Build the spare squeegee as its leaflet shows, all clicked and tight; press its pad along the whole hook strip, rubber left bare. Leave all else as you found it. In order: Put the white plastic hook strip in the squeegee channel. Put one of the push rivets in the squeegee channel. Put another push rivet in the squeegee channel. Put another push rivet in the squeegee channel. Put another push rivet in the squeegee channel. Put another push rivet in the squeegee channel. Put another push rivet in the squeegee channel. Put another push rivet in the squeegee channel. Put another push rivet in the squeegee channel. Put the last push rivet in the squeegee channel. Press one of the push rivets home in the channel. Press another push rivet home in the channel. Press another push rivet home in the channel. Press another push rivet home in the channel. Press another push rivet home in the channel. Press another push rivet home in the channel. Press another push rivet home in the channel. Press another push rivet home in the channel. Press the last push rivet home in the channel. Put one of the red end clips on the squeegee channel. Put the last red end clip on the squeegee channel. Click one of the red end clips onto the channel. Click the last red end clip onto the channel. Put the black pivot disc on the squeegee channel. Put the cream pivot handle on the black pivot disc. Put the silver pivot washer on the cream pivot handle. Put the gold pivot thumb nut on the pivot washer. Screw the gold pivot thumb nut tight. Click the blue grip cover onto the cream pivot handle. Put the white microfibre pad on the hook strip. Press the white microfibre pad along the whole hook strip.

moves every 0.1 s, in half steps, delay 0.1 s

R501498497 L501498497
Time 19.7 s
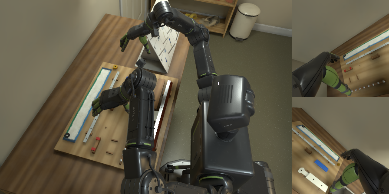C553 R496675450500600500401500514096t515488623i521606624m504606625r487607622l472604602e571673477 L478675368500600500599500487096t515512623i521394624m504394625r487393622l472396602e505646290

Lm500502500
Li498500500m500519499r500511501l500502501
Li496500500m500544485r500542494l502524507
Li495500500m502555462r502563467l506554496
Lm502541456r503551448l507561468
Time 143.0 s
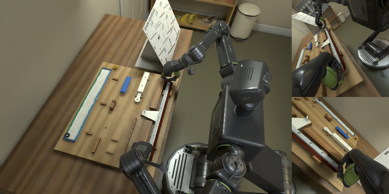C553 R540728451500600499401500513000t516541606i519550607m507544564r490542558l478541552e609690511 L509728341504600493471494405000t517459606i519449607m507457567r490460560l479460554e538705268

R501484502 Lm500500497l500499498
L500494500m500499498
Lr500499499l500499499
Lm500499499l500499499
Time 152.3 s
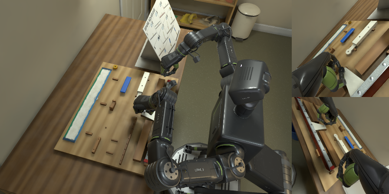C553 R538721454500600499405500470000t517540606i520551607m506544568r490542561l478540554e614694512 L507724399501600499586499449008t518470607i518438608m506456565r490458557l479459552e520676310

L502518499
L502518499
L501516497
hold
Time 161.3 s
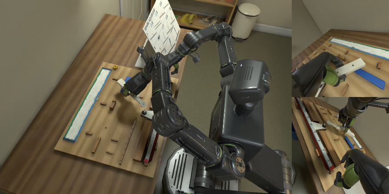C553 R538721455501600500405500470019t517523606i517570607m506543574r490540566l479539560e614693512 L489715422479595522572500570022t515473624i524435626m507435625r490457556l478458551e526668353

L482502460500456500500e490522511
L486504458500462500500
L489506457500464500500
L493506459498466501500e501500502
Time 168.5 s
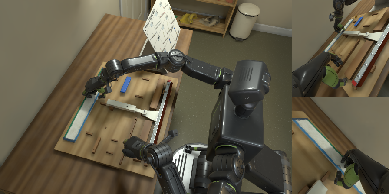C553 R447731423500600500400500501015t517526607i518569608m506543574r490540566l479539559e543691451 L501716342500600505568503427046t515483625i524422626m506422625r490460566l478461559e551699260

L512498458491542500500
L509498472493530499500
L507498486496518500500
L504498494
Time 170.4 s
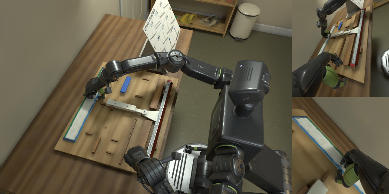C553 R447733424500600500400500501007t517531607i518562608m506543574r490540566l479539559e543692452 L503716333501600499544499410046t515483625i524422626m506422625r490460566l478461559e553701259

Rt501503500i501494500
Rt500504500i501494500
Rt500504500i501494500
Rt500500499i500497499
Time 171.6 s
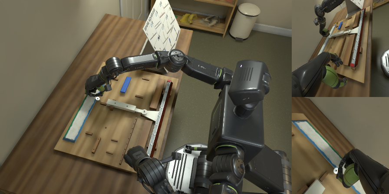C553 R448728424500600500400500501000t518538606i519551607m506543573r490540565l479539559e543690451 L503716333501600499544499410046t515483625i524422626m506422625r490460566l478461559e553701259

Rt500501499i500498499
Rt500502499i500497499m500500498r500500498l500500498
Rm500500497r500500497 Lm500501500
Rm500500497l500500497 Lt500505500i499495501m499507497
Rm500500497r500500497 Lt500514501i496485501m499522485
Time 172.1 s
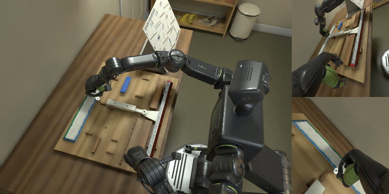C553 R448728424500600500400500501000t517539606i519551608m506544572r490540564l479539558e543690451 L503716333501600499544499410046t515484625i524422626m506423625r490460566l478461559e553701259

Rm500500497r500501498l500501498 Lt500523500i494480500m499531465
Rr500501498 Lt500523498i494481498m500524458
Lt500515497i495487497m501511467
Li497493498m501503487
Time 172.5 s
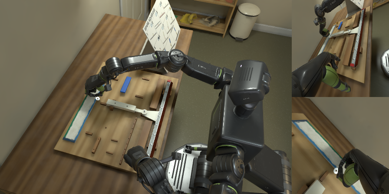C553 R448728424500600500400500501000t517539607i519551608m506544569r490541561l478540555e543690451 L503716333501600499544499410068t515510624i517398625m505456580r490460566l478461559e553701259

Lm501501494
hold
hold
R505480502t500501499i500499499 L493498518499502503500t500486502i500507502
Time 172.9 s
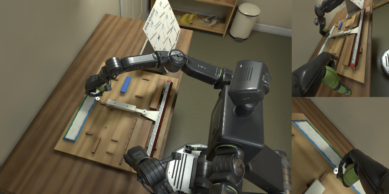C553 R448728424500600500400500501000t517539607i519551608m506544569r490541561l478540555e543690451 L503716333501600499544499410071t515512623i516394624m506457575r490460566l478461559e553701259

R512464503t500496500i499505500m500500501r500500501l501499501 L481500537499506503500t500484500i499511502
R534468513500496500500t500489501i498514500m500500502r500500502l500500502 L470502555498508505500t500485497i500512501
R561484523500494500500t500487499i498518500l500500502 L464504567499510507500t500489490i500511495
R582490531500492500500t500488501i498514500m500500502r500500502l500500502 L457502581499512507500t501488484i500510491
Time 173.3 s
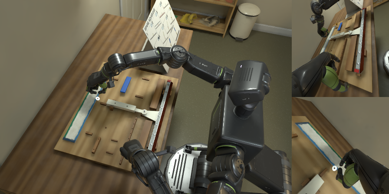C553 R452723425500600500400500499004t517533607i518560608m506544570r490541562l478540557e545687454 L498717341498600498540499408048t515495622i515407626m506457574r490460566l478461559e548697263

R599492535500490500500m500500502r500500502 L450502590500512509500t501489487i501512483
R606494536499490498500t500497500m500500504l500500501 L447504596499514512500t501487491i501511486e439466565
R608496535499490498500r500500502l500500501 L447506596499514512500t501490497i501510492e440466573
R608496535499490498500 L447504596498514510500t500495499i501509498e443472578
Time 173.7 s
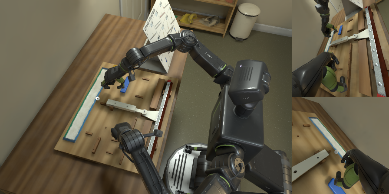C553 R475722433499600500400499491018t517524607i517570608m506544574r490541565l478540559e561681482 L485718363491600497530500404022t517478607i516425608m506457574r490460566l478461559e532688279

R607496538499490498500r500499501 L446506594498514510500i501505500e445480584
R607496538499488498500l501499501 L444504595500514511500i501504500
R608496535499488498500 L445504597500514511500i500502500
R608496535499490498500 L447504596499514512500t500499500i499500500
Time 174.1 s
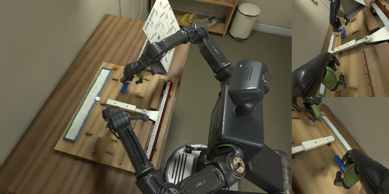C553 R498721441499600499401499484018t517524606i517570608m506544575r490540566l479539560e578682497 L472720384484599497519500402017t517477607i517431608m506457574r490460566l478461559e520685298

R606496536499490498500e586514551 L446506594499514512500t500498499i500504499m500500499r500500499
R606496536501488497500 L443504593499514512500t500500499i500501500m500499500r500501500
R606496536501488497500 L443504593498514510500t501497499i501504499m500500499r500500499l501500499
R602496533499490498500 L445504593498514510500t501500500i500498500m500500501r500500501l501500500e486512625
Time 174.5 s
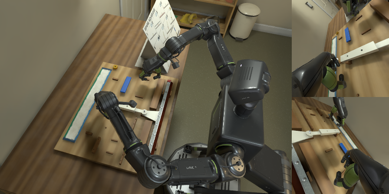C553 R518721448500600500403500477018t517524606i517570608m506544575r490540566l479539560e593685505 L461721402478597497510500400015t516475606i517433607m506456574r490460566l478461559e514686315

R595496530499490498500 L448504589499514512500e496514629
R579498524501492497500 L456512572500512511500l500500501e502522613
R555498515501494497500 L468528551501508506500
R531496506 L477538528500504504500
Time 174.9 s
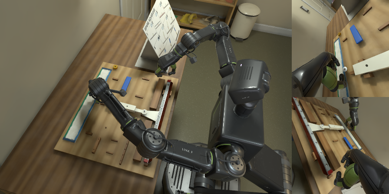C553 R536721454500600499404500471018t517524606i517570608m506544575r490540566l479539560e610693512 L451724420472596499500499400016t517475606i517431607m506457575r490460566l479461559e513690342

R513496501500498500500 L489538509
L497526499
L501510497
hold
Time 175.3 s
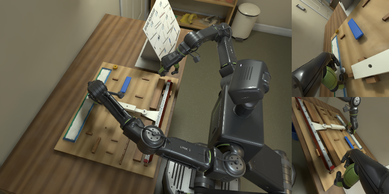C553 R538721455500600499405500470018t517524606i517570608m506544575r490540566l479539560e614695513 L448731422471596499499498400016t517475606i517431607m506457575r490460566l479461560e512695348

hold
hold
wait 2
R500498496 L501498493
hold
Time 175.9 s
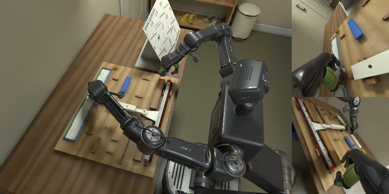C553 R538721455500600499405500470018t517524606i517570608m506544575r490540566l479539560e614695512 L448731423471596499499498400016t517475606i517431607m506457575r490460566l479461560e512695348

R500498496
hold
hold
L501502497500510500500t500496500i500504500
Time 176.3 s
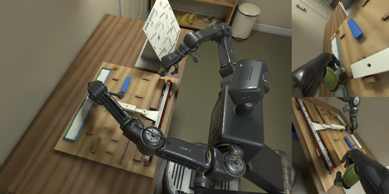C553 R538721454500600499405500470018t517524606i517570608m506544575r490540566l479539560e614694512 L448731422471596499499498400016t517475606i517431607m506457575r490460566l479461560e512695347

L501506497502520499500
L504508498502520499500i500504500
L504506498501516502500t500497500i500505500
hold
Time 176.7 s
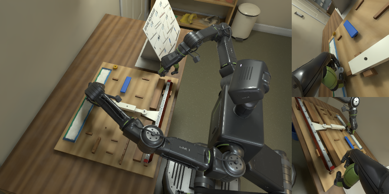C553 R538721454500600499405500470018t517524606i517570608m506544575r490540566l479539560e614694512 L449733422471596503487499401010t517471606i518435607m506457575r490460566l479461560e512697350

L501500497t500498500i501505500
Lt500498500i500505500
Lt500498500
Lt500501500i500501500m500500499
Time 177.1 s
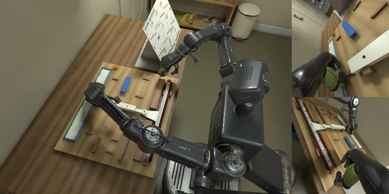C553 R538721454500600499405500470018t517524606i517570608m506544575r490540566l479539560e614694512 L449733423471596504485499401006t517469606i518440608m506457575r490460566l479461560e512698350

Lt501497498i501504498m500500498r500500498l500500499
Lt501496498i501505498m500500497r500500497l500500497
L501498497t500496499m500500497l501500497
L501490497m500500497r500500497
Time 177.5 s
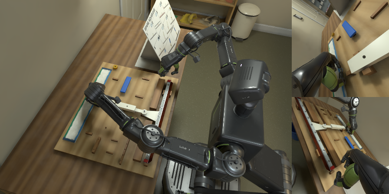C553 R538721454500600499405500470018t517524606i517570608m506544575r490540566l479539560e614694512 L449733422471596504485499401005t518468606i518440608m507457572r490460564l479461558e512698350

L501480497m500500497r500500497l501499498
L501462497t500496498m500500497l500500498
L505448498m500500497r500500497l500500498
L518452492501492497500m500500497l500500498
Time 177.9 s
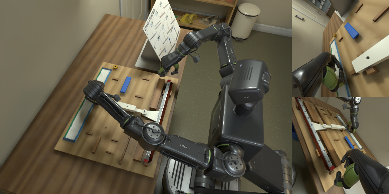C553 R538721454500600499405500470018t517524606i517570608m506544575r490540566l479539560e614694512 L448728422471596504485499401004t518468607i518440609m507456568r490460561l479460555e513696352

L531466486502484495500e490470439
L536474482502482495500m500499498r500499498l500499498e493470431
L542476481501480493500
L558482478502472490500
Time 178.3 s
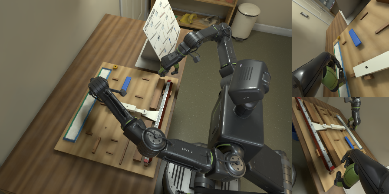C553 R538721454500600499405500470018t517524606i517570608m506544575r490540566l479539560e614695512 L455721420473596501496500400005t518468606i518440609m507456566r490459559l479460553e513690343

L572488470504464489500m500500499r499499499
L587492463507456486500
L598494460507452482500e529444419
L605494460507450482500
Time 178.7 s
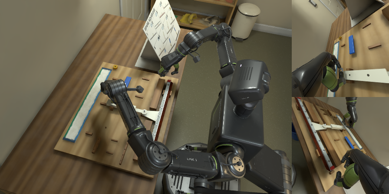C553 R538721454500600499405500470018t517524606i517570608m506544575r490540566l479539560e614695512 L471719413482598498525503403005t518468606i518440609m507456564r490459558l478459552e515682325

L606494457505448482500
L600496460504448480500
L592496461505452482500e543450468
L577502468502464486500
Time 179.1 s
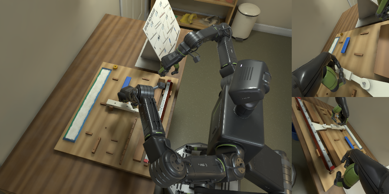C553 R538721454500600499405500470018t517524606i517570608m506544575r490540566l479539560e614695512 L493718405495600498559501419005t518468606i518440609m507456564r490459558l478459552e523670312

L559508476500478491500
L541516484
L531516486
L522514490
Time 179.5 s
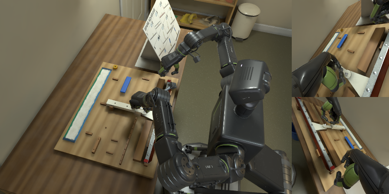C553 R538721454500600499405500470018t517524606i517570608m506544575r490540566l479539560e614694512 L506721400500600499570499429005t518468606i518440609m507456564r490459558l478459552e529664307

hold
hold
hold
hold
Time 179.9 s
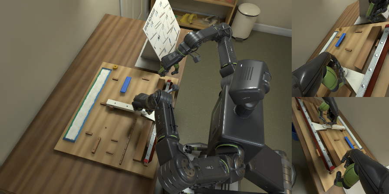C553 R538721454500600499405500470018t517524606i517570608m506544575r490540566l479539560e614694512 L507722400500600499570499428005t518468606i518440609m507456564r490459558l478459552e529664306

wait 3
L502502499505500506500
L502504499508500514500
L501504497507500515500e510492493
L501504497504500509500
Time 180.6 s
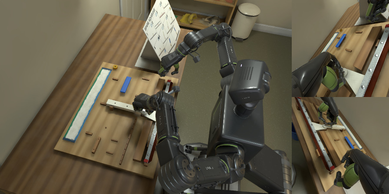C553 R538721454500600499405500470018t517524606i517570608m506544575r490540566l479539560e614694512 L507723400496600502570504428005t518468606i518440609m507456564r490459558l478459552e530664305

hold
hold
hold
L499502498
